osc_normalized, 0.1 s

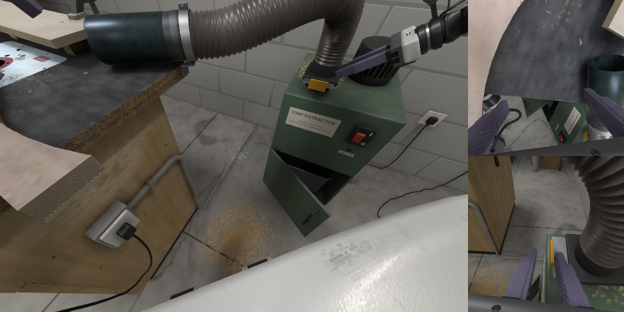R 558 -518 822, 57 52 -63, 65 -76 -4, 31. L 510 184 1002, 15 -42 -90, 93 -26 28, 128. Camera 142 -24 1090, 59 -20 -78, -32 -95 0

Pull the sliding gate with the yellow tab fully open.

[0.026, -0.011, -0.019, 0.012, -0.032, 0.035, 0.57, 0.000, 0.000, 0.000, 0.000, 0.000, 0.000, -0.99]
